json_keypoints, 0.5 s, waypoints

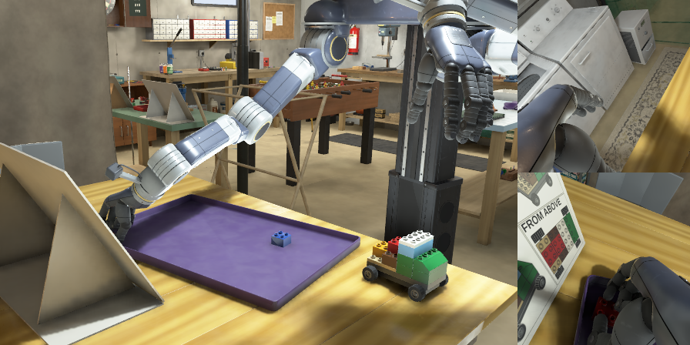R 700 -186 977, 35 -3 -94, 13 -99 8, 10, tips 18 29 106, 18 65 108, 7 44 72, -10 41 64, -21 39 58. L 406 402 1299, 15 -7 -99, -39 -92 1, 96, tips 15 12 123, 21 -106 124, 4 -106 125, -13 -107 122, -28 -104 102. Base. Camera 1008 854 1426, -54 -80 -27, -83 56 1
{"right": {"points": [658.3, -182.8, 1089.4, 698.3, -171.0, 975.8, 702.2, -200.9, 978.1], "thumb": [18.0, 29.1, 105.9], "index": [18.0, 64.7, 108.2], "middle": [6.7, 43.9, 71.8], "ring": [-9.6, 40.6, 63.5], "little": [-21.4, 38.9, 57.9]}, "left": {"points": [388.2, 410.4, 1417.3, 383.1, 348.7, 1299.3, 428.5, 455.4, 1298.5], "thumb": [15.0, 12.0, 123.1], "index": [21.1, -105.7, 124.2], "middle": [4.0, -106.2, 125.3], "ring": [-12.5, -106.9, 121.6], "little": [-28.2, -104.4, 102.2]}, "base": [0.0, 0.0, 0.000]}

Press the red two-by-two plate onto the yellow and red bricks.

{"right": {"points": [641.8, -167.6, 1119.1, 681.7, -158.4, 1005.8, 685.5, -178.0, 1007.4], "thumb": [17.9, 31.9, 104.5], "index": [18.8, 59.7, 106.4], "middle": [6.7, 44.0, 67.1], "ring": [-9.6, 40.5, 59.3], "little": [-20.4, 39.6, 54.3]}, "left": {"points": [388.3, 410.0, 1417.4, 383.3, 348.4, 1299.3, 428.6, 455.2, 1298.7]}, "base": [0.0, 0.1, 0.000]}
